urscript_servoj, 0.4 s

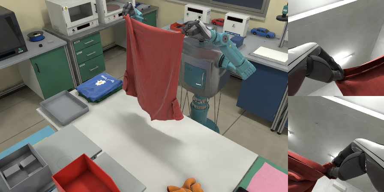R joints 125 44 -61 78 60 -26 32, 621 -220 740, 89 42 -17, 16 7 99, 0, tips 16 39 125, 21 52 126, 4 46 125. L joints 125 43 -61 77 64 -25 28, 622 208 739, 87 -46 -18, -16 8 -98, 0, tips 14 -40 125, 21 -45 124, 5 -51 125. Torso joints 250. Base. Camera 1556 869 1204, -56 -57 -60, -70 72 -4
servoj([2.1847, 0.7660, -1.0693, 1.3613, 1.0422, -0.4507, 0.5511]) # right
rq_move(255) # right
set_thumb([0.016, 0.039, 0.125]) # right
set_index([0.021, 0.052, 0.126]) # right
set_middle([0.004, 0.046, 0.125]) # right
servoj([2.1774, 0.7505, -1.0656, 1.3474, 1.1181, -0.4292, 0.4929]) # left
rq_move(255) # left
set_thumb([0.014, -0.040, 0.125]) # left
set_index([0.021, -0.045, 0.124]) # left
set_middle([0.005, -0.051, 0.125]) # left
set_torso([0.250])
set_base([0.000, 0.000, 0.0000])

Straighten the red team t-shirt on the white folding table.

set_thumb([0.020, 0.072, 0.109]) # right
set_index([0.019, 0.030, 0.115]) # right
set_middle([0.006, 0.037, 0.119]) # right
servoj([2.1774, 0.7509, -1.0651, 1.3482, 1.1171, -0.4296, 0.4937]) # left
set_thumb([0.019, -0.074, 0.109]) # left
set_index([0.019, -0.028, 0.115]) # left
set_middle([0.005, -0.040, 0.120]) # left
